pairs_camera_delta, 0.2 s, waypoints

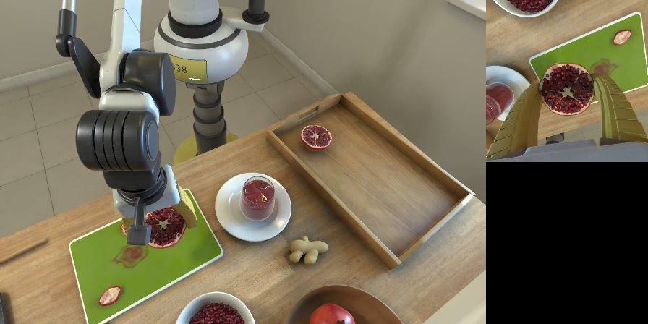R -148 128 538, -2 59 81, -94 26 -21, 78. Camera 648, 3 -59 -81

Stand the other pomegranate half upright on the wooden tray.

position x=+46 y=-28 z=+0 rotation rx=+0.2 ry=-3.8 rz=-5.3 grip=-3
